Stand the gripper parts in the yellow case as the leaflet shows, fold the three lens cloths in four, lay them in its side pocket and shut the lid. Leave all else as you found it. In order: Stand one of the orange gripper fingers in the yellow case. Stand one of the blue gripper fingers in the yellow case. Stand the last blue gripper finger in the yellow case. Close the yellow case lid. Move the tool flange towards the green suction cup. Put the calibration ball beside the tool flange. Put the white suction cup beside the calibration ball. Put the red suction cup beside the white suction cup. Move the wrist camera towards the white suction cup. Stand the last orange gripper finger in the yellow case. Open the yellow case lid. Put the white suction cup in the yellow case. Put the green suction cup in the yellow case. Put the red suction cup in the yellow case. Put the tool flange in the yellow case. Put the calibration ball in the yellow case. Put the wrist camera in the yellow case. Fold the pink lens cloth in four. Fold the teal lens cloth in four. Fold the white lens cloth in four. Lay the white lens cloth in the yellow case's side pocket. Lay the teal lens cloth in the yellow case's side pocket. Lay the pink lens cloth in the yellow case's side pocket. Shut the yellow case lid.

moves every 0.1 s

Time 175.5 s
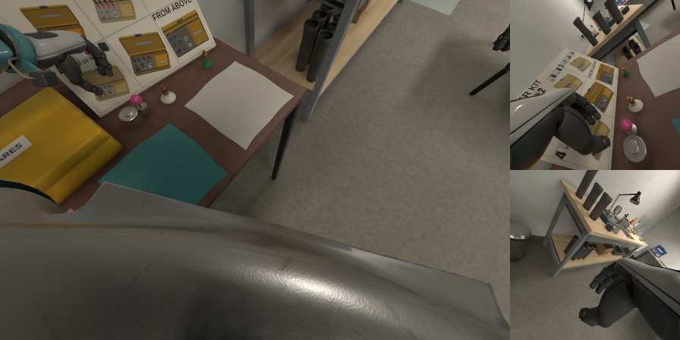C569 R627568339500600500511500599040t515519624i521574625m504574625e630527244 L410581335498599512485512402034t515478625i521428626m504429626e366527248 E514569

L455492487
L454494490499498501500t500501500i500499500m500499500
L453495491500498501500t500502500i500498500m500498500e504494472
L453496491500498501500e504497474
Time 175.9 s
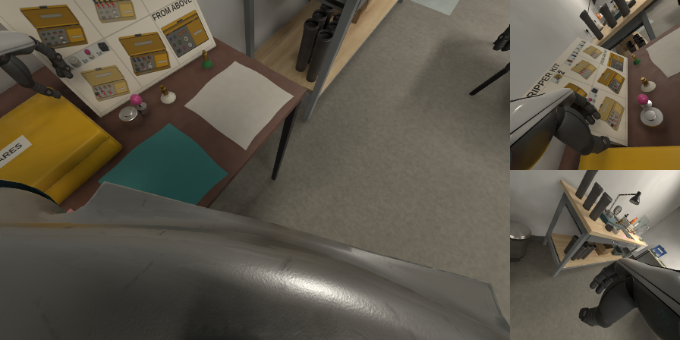C569 R627568339500600500511500599040t515519624i521574625m504574625e630528244 L391579330497599511487511401037t515479625i521427626m504427626e368524233 E514569

L453496490500498501500
L454496491500498501500
L454497496501498501500
L454499503502499502500e500507499
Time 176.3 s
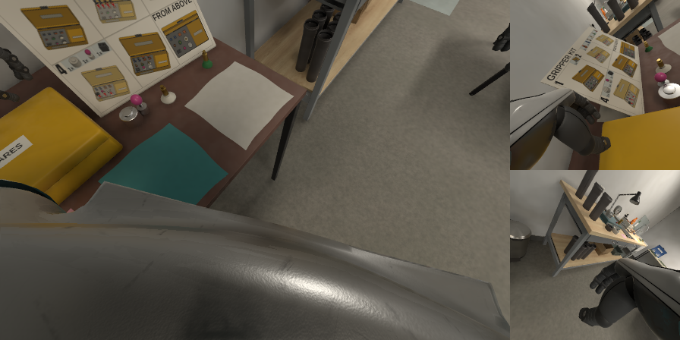C569 R627568340500600500511500599040t515519624i521574625m504574625e630528244 L371577327496599512490512401038t515479625i521426626m504427626e369523227 E514569

L457504514502500502500
L462509524503501503500
L465511529504502503500
L466511530504502503500
